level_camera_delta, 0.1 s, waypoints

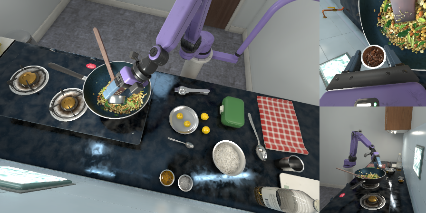R -117 483 259, -67 68 -29, 61 73 31, 65. Camera 754, 8 91 42, 100 -9 0

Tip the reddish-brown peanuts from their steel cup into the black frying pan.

R499491504480516501490
